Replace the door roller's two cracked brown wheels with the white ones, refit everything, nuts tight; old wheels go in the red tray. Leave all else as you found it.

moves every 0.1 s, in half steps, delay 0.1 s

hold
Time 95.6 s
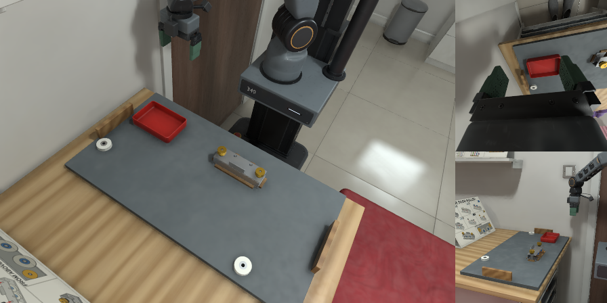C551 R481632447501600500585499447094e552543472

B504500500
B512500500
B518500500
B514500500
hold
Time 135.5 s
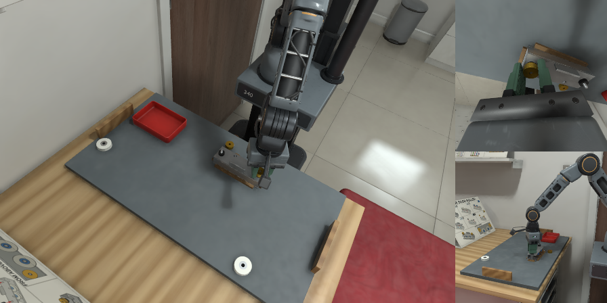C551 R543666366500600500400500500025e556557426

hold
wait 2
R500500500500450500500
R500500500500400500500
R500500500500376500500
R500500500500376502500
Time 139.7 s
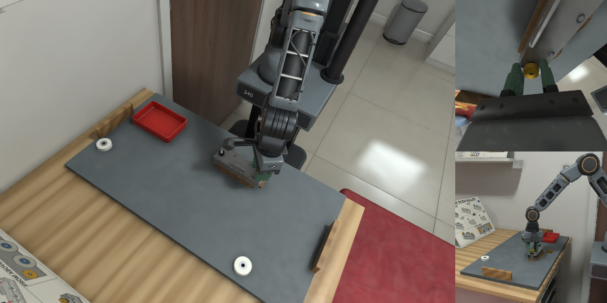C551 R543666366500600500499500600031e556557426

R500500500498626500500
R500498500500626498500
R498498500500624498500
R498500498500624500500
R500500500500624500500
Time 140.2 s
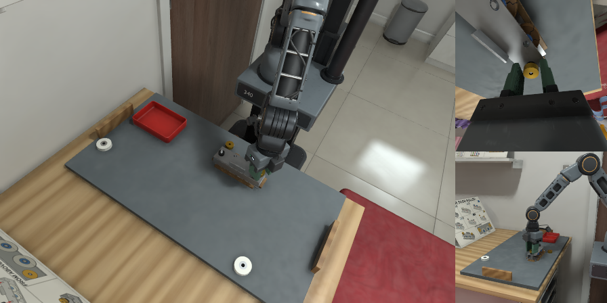C551 R542666366500600500590500544031e556557426

R500500500500624498500
R500500500500624498500
R500500500500626500500
R500500500500626500500
R500500500500626500500
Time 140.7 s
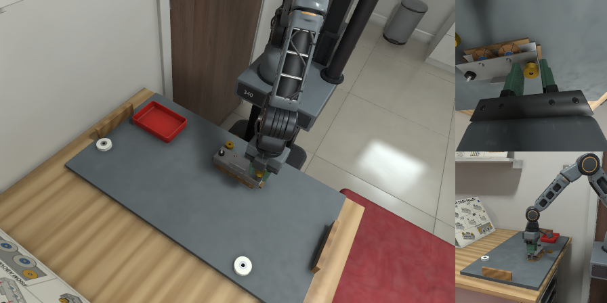C551 R543666366500600500578500438031e556557426

R500500500500624500500
R500500500498624500500
R500500500498624500500
R500500500500624498500
R500500500500624498500
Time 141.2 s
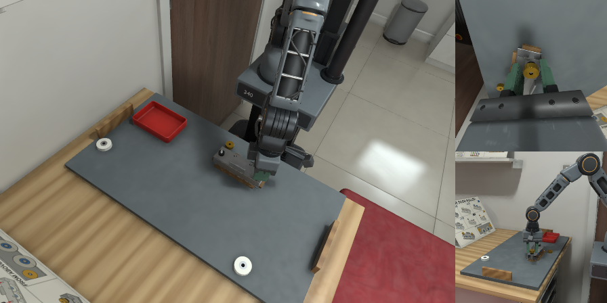C551 R543666366500600500478500402031e556557426

R500500500500626500500
R500500502500626500500
R500500500498624500500
R500500500498616500469
R500500500500576500500
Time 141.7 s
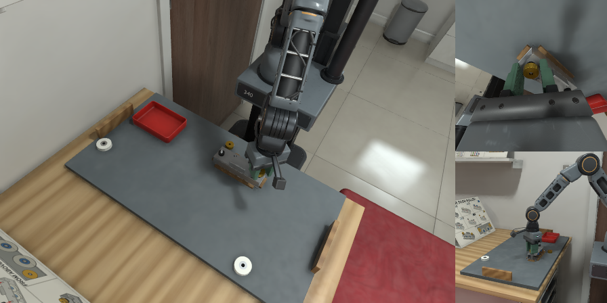C551 R542666366500600500403500477031e556557426

hold
R500500500500504500500
hold
hold
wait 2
R500500500500450500500
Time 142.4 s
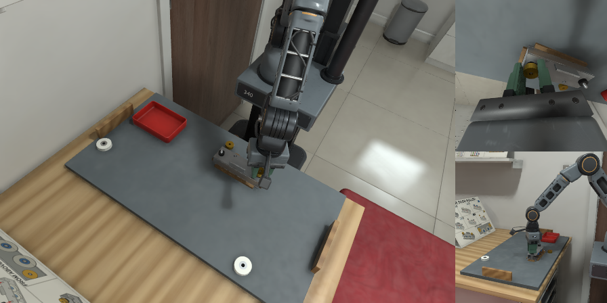C551 R543666366500600500400500500025e556557426

R500500500500400500500
R500500500500378500500
R500500500500376500500
R500500500500376500500
R500500500500374502500
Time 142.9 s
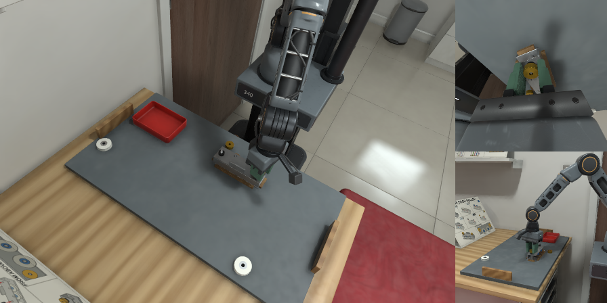C551 R543666366500600500438500421025e556557426

R500500500500376502500
R500500500500376502500
R500500500500376500500
R500500500500374500500
R500500500500374502500
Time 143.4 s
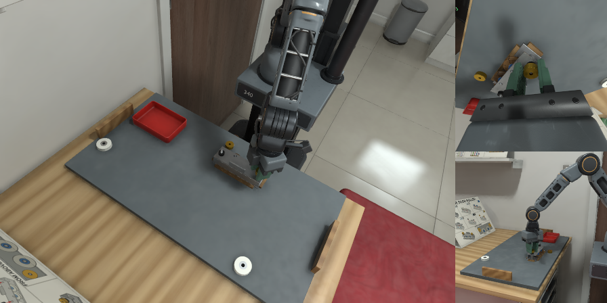C551 R543666366500600500544500410025e556557426

R500500500500376502500
R500500500500374502500
R500500500500376502500
R500500500500374502500
R500500500500376502500
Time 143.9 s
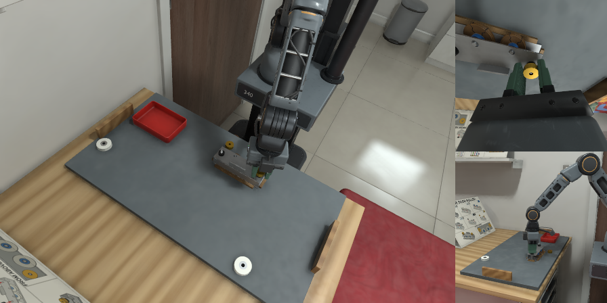C551 R543666366501600499600499500025e556557426

R500500500500374502500
R500500500500376502500
R500500500500376502500
R500500500500374502500
R500500500498376502500
